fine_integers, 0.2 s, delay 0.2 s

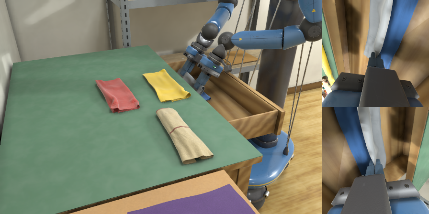R 354 -72 736, 55 -1 -83, 83 -1 55, 6. L 357 76 735, 55 -1 -84, -84 2 -55, 4. Base. Camera 919 1103 1312, -31 -81 -50, -93 36 -2
35395,-7217,73639,19018,18734,5619,633,35716,7624,73548,-18751,19085,-5680,367,0,0,0

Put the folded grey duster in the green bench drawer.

33188,-7264,71812,19670,19335,4785,532,33602,7657,71702,-19336,19697,-4764,565,-7,2,0
